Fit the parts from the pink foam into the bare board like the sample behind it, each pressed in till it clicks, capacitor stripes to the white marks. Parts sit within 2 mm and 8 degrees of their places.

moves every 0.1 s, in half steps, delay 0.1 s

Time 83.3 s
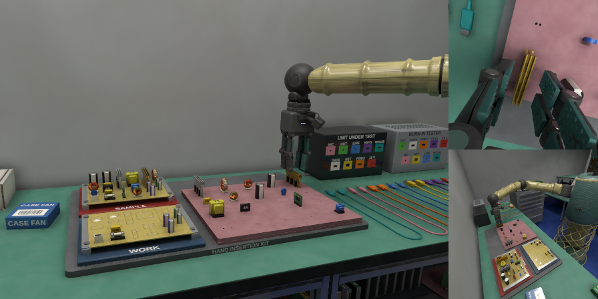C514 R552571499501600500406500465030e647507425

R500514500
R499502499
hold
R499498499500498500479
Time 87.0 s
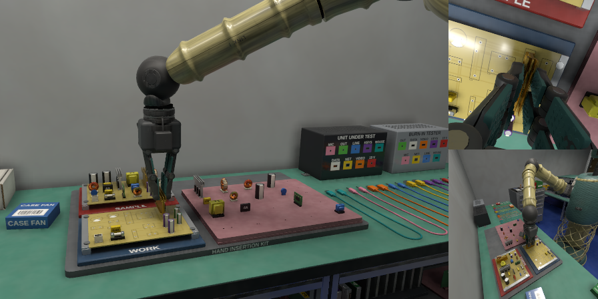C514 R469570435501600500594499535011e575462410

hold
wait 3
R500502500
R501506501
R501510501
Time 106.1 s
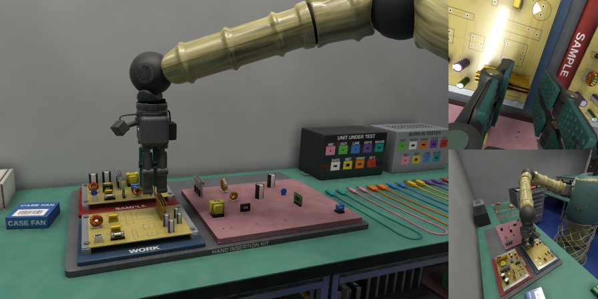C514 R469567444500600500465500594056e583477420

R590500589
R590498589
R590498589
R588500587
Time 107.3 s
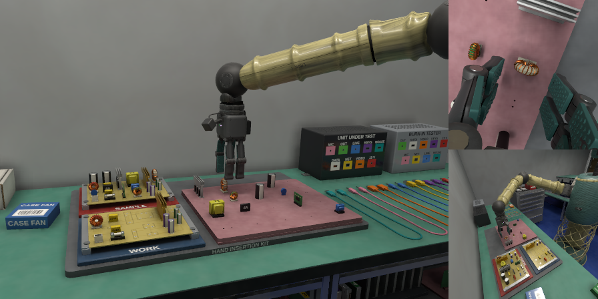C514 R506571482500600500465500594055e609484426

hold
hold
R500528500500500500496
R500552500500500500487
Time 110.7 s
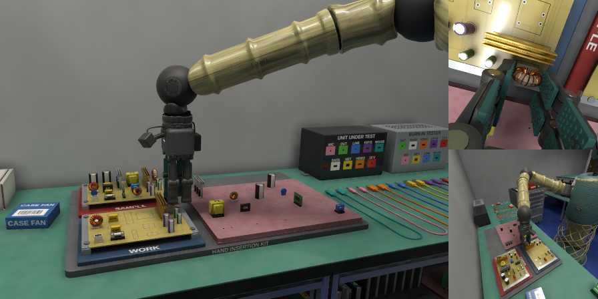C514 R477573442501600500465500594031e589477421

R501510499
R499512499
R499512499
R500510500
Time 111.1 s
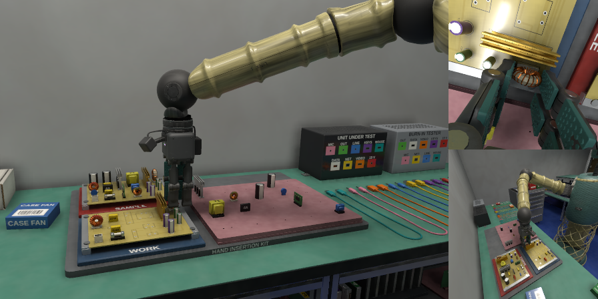C514 R477575442500600500465500594031e589478422

R500508500
R500508500
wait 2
R500514500
R500520500
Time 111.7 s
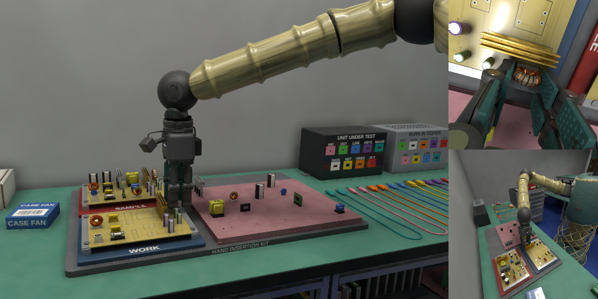C514 R477575442500600500465500594031e589478422

R500522500
R500524500
hold
hold
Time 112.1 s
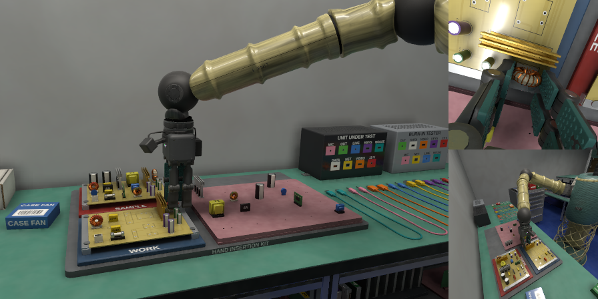C514 R477576442499600500465499594031e589478422

R500512500
R500502500499500496510
R501500499500500497507
hold
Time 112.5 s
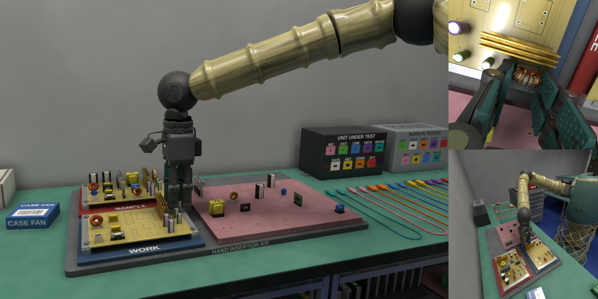C514 R477576442500600500465500594031e589478422

hold
hold
hold
R499494499
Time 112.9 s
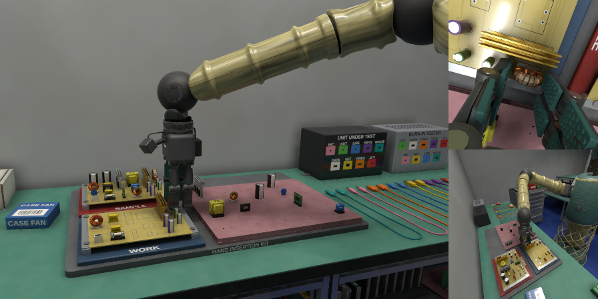C514 R477576442501600500465500594038e589478422

R499476499
R500458500
R504458502
R515472502499500499496
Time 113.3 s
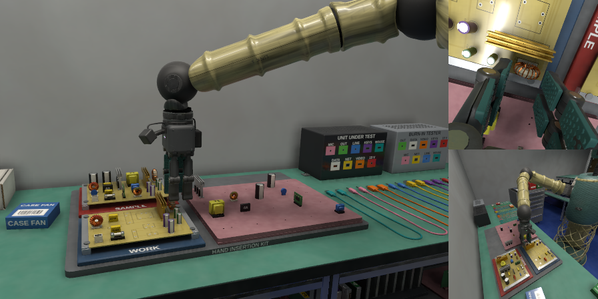C514 R478569442500600500465500594038e591475421

R539488505
R566496511500500500500
R590498514
R601500517
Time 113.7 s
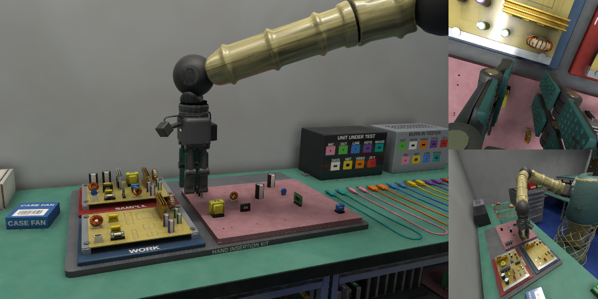C514 R491567444501600500465500594034e604473421

R604500517
R601502514
R589512512
R572526511
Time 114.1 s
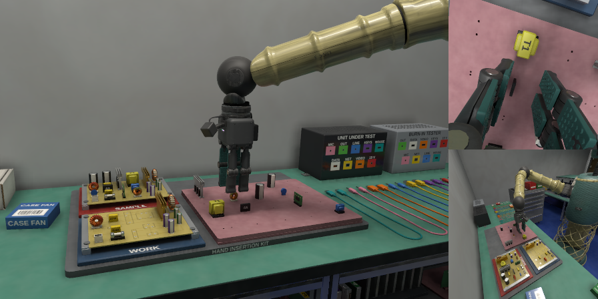C514 R513568448500600500465500594034e624474421

R542534508
R517530504
R504518499
hold
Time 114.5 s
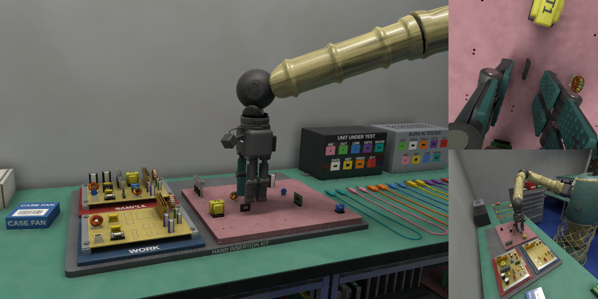C514 R519574449501600500465500594034e629477421

hold
hold
R500518500500500500489
R500532500500500500480
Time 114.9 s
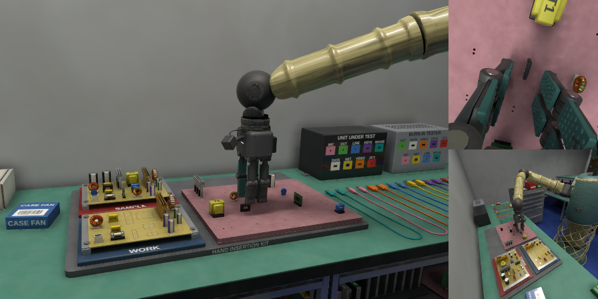C514 R519575449501600500465500594034e629477421

R499526499
hold
R500498497
hold
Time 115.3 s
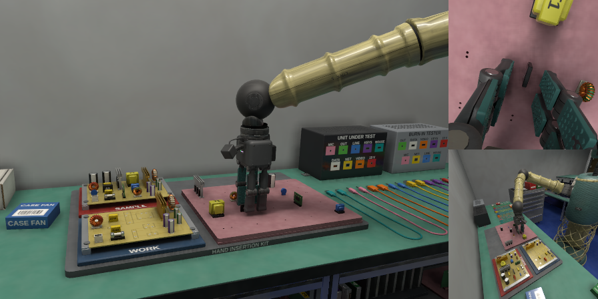C514 R519579449501600500465500594022e628479422

hold
R499500501500500500486
hold
hold
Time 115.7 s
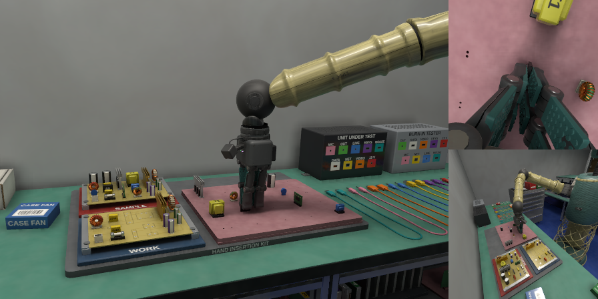C514 R519579449501600500465500594004e628479422

hold
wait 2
R500476497
R497450497
R486428494
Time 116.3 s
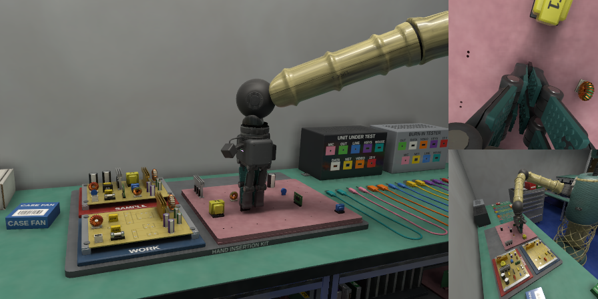C514 R519578449501600500465500594004e629478422

R468424485
R439446471
R414476461
R395496454
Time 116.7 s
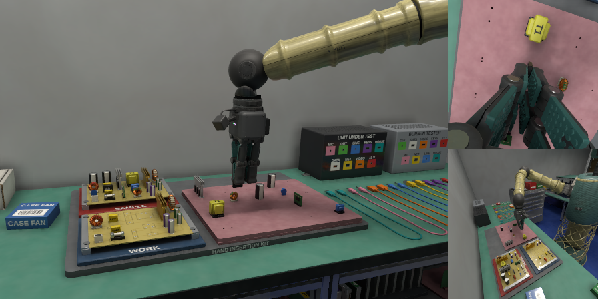C514 R509563444501600500465500594004e619471420

R385500449
R383500446
R384500445
R384500445
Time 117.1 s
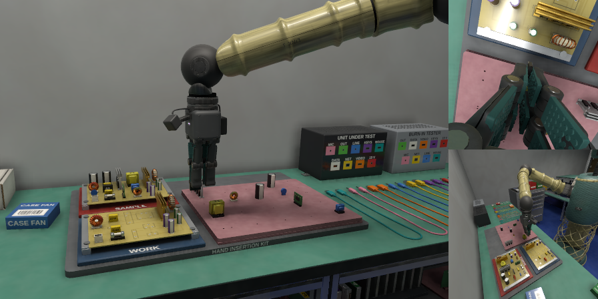C514 R485563434502600500465501594004e595469419

R384500448
R394504453
R405512456
R432532469
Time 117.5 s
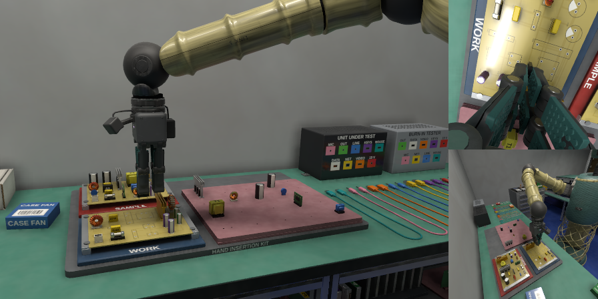C514 R460563422502600500465501594004e572471414

R460550482
R483550493
R497536500
R500518500
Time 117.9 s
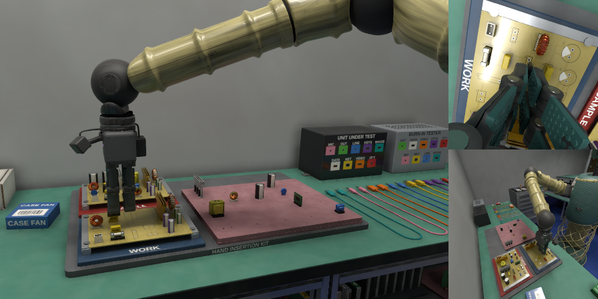C514 R452573419501600500465500594004e566476415

hold
hold
hold
hold
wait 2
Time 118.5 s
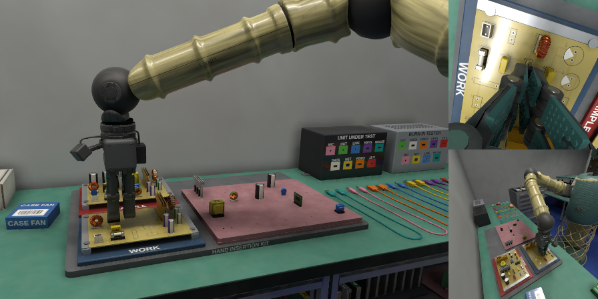C514 R452574419501600500465500594004e566476415

R503500500
hold
R500498500
hold
R499500499
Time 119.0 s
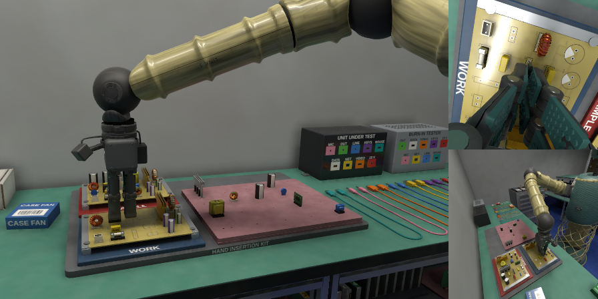C514 R453574419501600500465500594004e566476415

R499504499
R500506500
R500508500
R501512499
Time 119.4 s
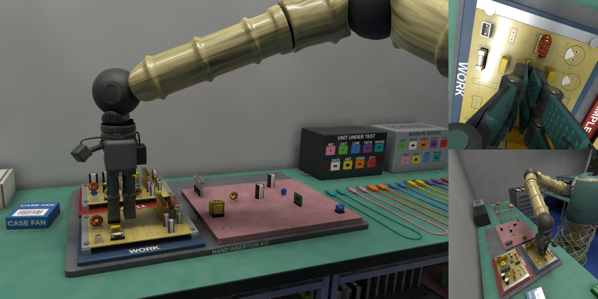C514 R452575419501600500465500594004e566477415

R500512497
R499510499
hold
R500506500
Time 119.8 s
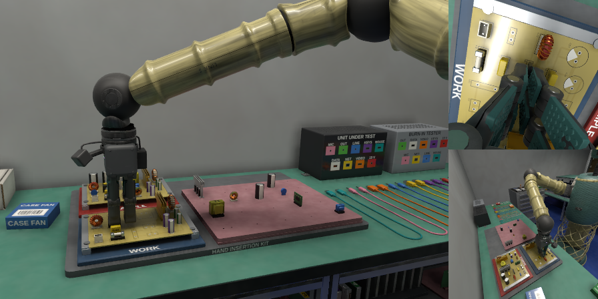C514 R452577419501600500465500594004e565478415

hold
hold
R500504500
R500500500501500499510
R500500500501500499507
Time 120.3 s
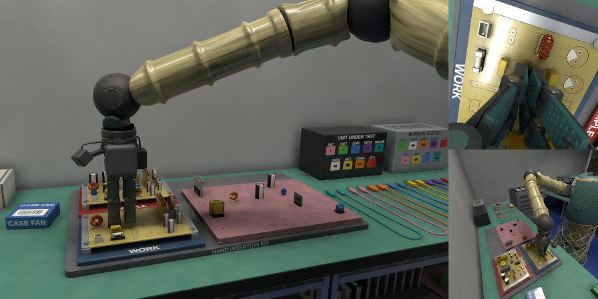C514 R453577419501600500465500594009e565478415

hold
hold
R499494499
R499476499e503484495
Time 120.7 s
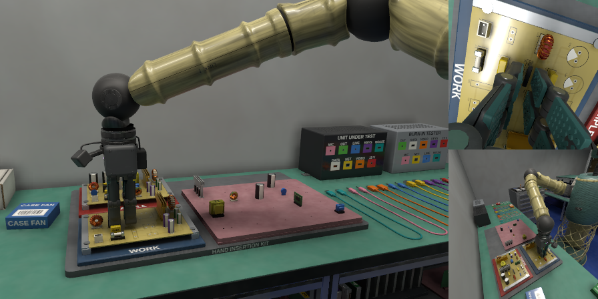C514 R453577419501600501465500594013e565478415

R503456500e509474492
R515454502e521474497
R532466506e538480504
R563480516e562482512
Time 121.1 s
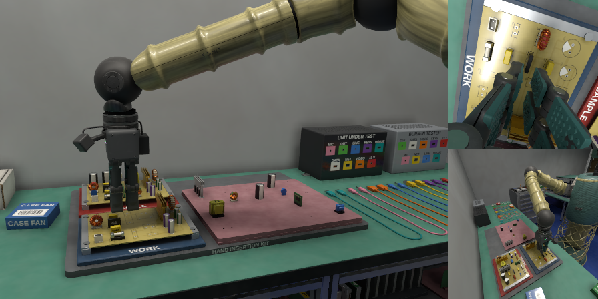C514 R455569419501600501465499594013e568473414

R592494525497500500525e587486519
R613498531
R626500533500500500500
R628500533
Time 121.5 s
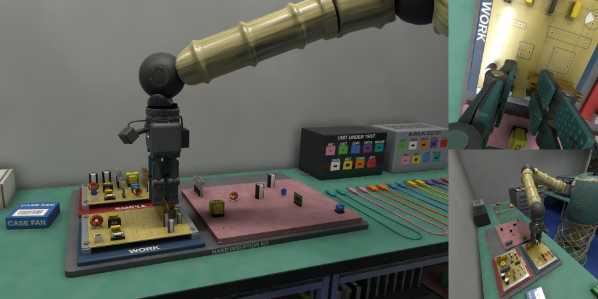C514 R476567425500600500465500594037e586470417

R628498533
R630498534
R628500533
R630500534
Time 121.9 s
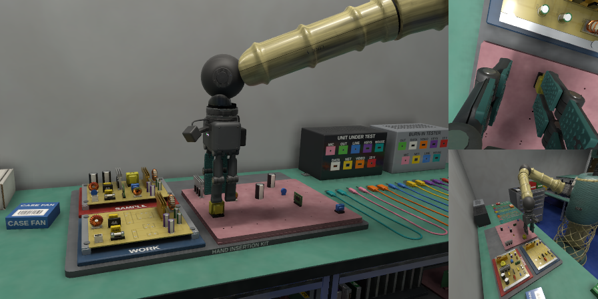C514 R507567434500600501465500594038e621470419

R630500534
R628500533
R628500533
R630500534
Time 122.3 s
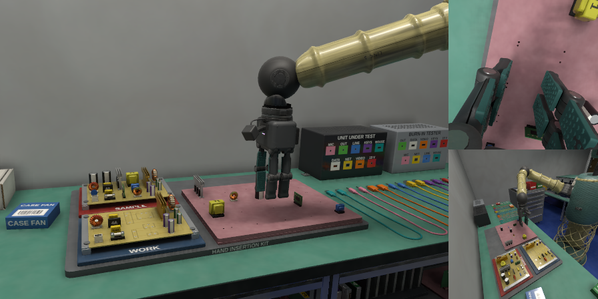C514 R536567441500600500465500594038e649475415

R630498534
R628498536
R621502534
R599514527
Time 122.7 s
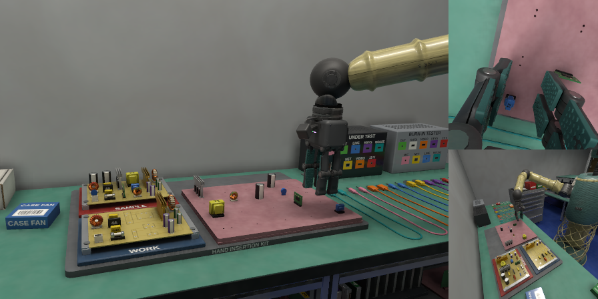C514 R563567448500600500465500594038e674485407

R574526520
R543530512
R518528505
R504516502
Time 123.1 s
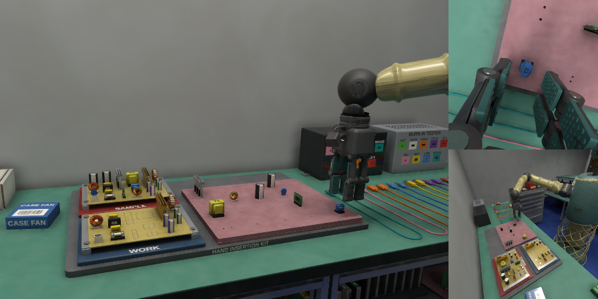C514 R574573451500600500465500594038e682491404

R500506500
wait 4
R499498499
R497498500
hold
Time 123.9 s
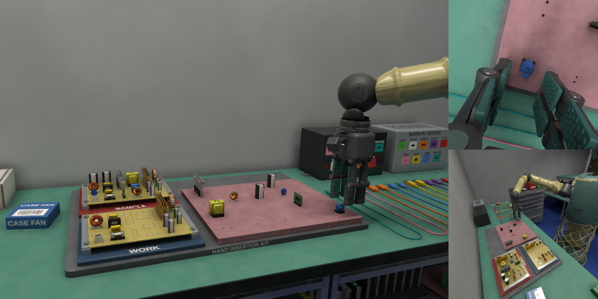C514 R575574451501600500465500594038e682491404

R499498499
hold
hold
R499518499500500500496
R499534499500500500487
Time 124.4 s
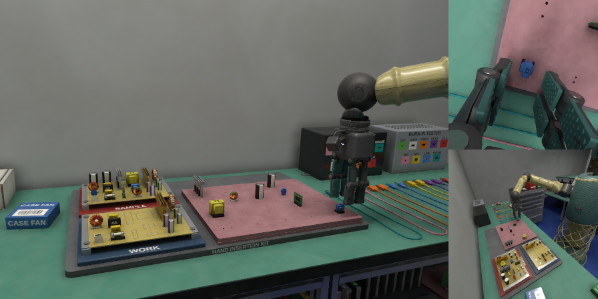C514 R574574451501600500465500594038e682491404

R500526500
R500510500
hold
hold
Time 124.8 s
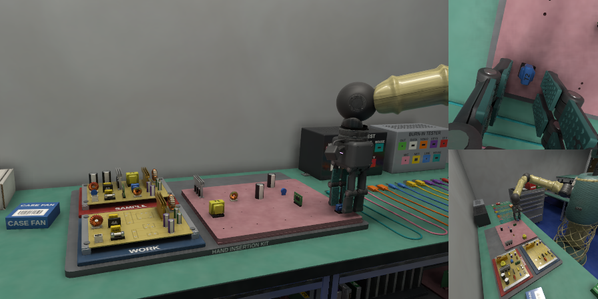C514 R574579451501600500465500594024e681492405

hold
R499498499500500500475
hold
hold
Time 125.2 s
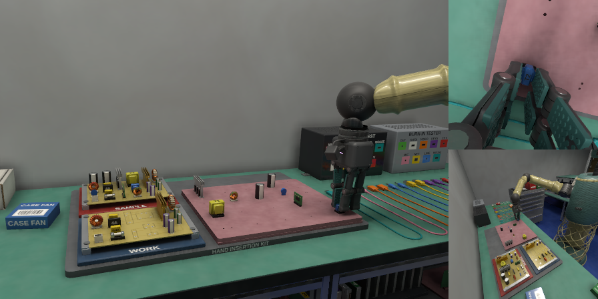C514 R574579451501600500465500594015e681492405

hold
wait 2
R499476499
R496450498500502500500
R485422495500514500500
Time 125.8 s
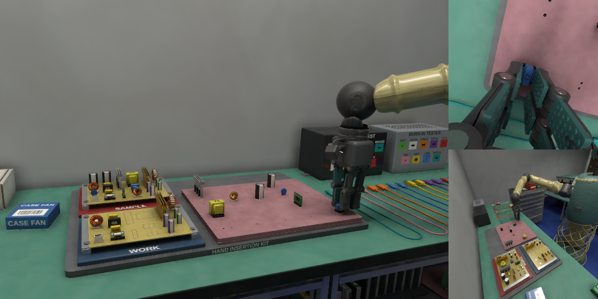C514 R574576451501600500465500594015e682491404

R467410490501530499500
R436430482500554497500
R409462474499576499500e421440525
R396488470500584500500
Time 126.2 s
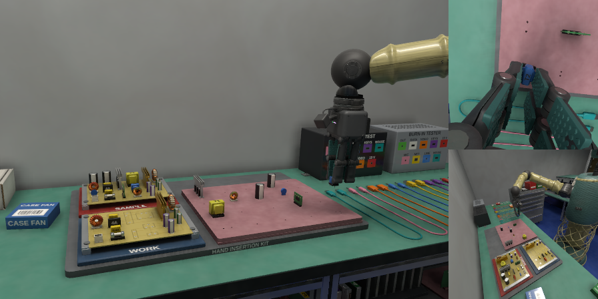C514 R564560448502600500496500600015e671479407

R391498468500586503500
R390498467500586503500
R386500465501588501500
R383500465501590501500
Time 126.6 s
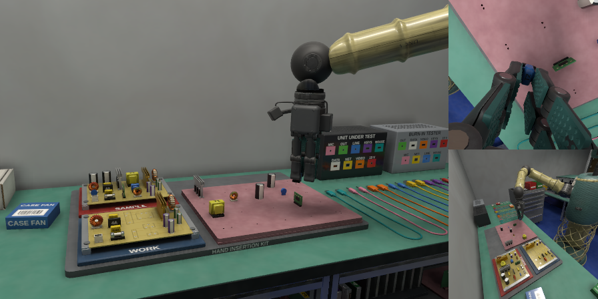C514 R541559442502600500558499582015e648466411

R380500465500590503500
R380500465500592503500
R377500465500596500500
R373498463500598500500
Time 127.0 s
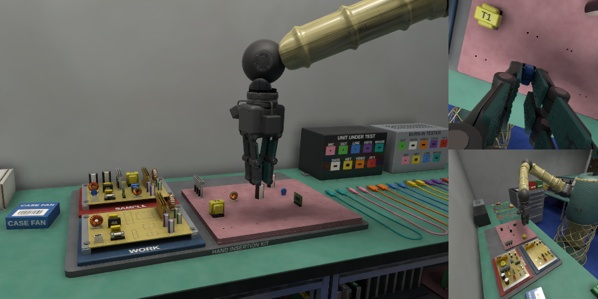C514 R514559434502600500597499525015e618454411

R373498463501596501500
R375498464501596501500
R375500464501598501500
R379506466501596501500
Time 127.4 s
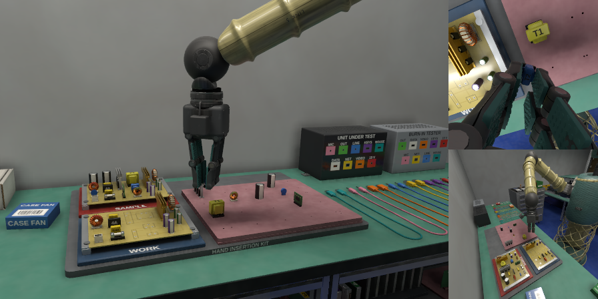C514 R487559426502600500589498454015e587446403

R389514468501592501500
R411530475501578501500
R440554484501556501500
R468562491500532503500
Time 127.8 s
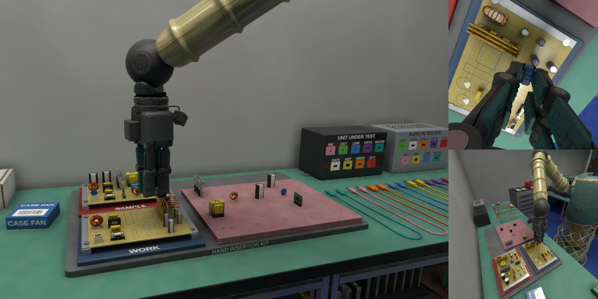C514 R465564419502600500544499410015e563446394

R489550499500514503500
R499528501
R501512499
hold
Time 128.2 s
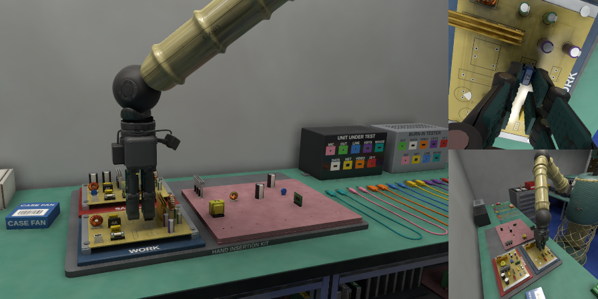C514 R462574419501600500535499406015e559449395

hold
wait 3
R501500501
hold
hold
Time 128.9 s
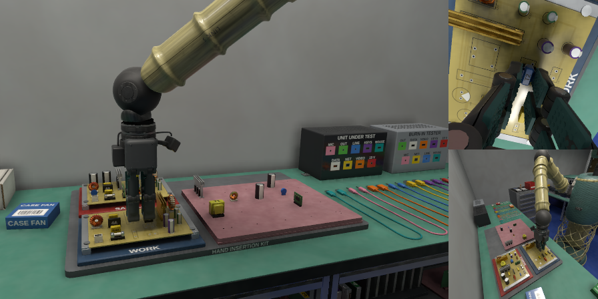C514 R462574419501600500535500406015e559449395

hold
R501502499
R501506499
R500510500
R500512500
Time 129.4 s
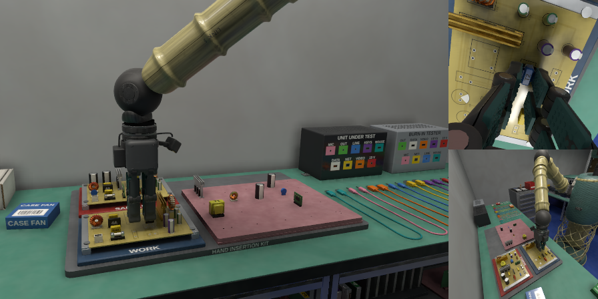C514 R462575419501600500535500406015e559450395

R500512500
R500516500
R500518500
hold
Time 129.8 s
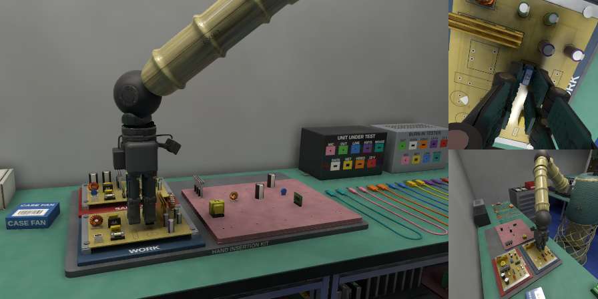C514 R462575419501600500535500406015e558450395

hold
R500506500
R500498500
R500496500
hold
R499502499
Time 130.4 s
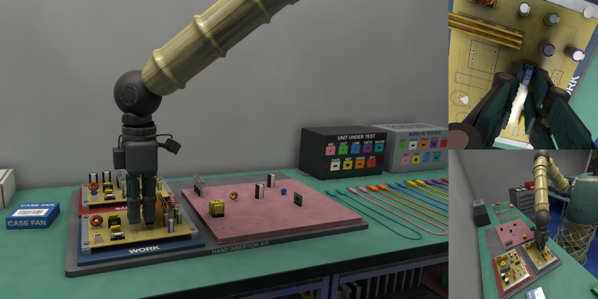C514 R462575419501600500535500406015e559450395

R499510499
R500514500
R500512500
hold
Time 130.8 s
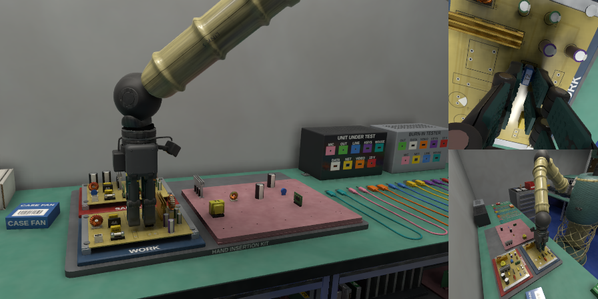C514 R462577419501600500535500406015e558451396

hold
R500504500500500500500
R500500500500500500510
R500500500500500500506
